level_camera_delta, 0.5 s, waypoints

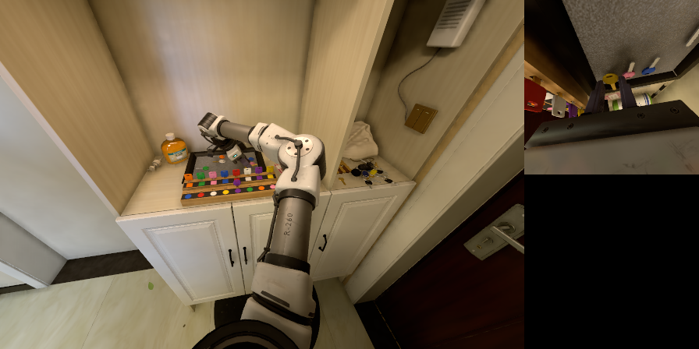R -60 417 609, 50 84 21, -30 -6 95, 25. Base. Head -12 38. Camera 457, 0 61 79, 100 0 0

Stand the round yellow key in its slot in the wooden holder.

R482449463527539549475 E500500
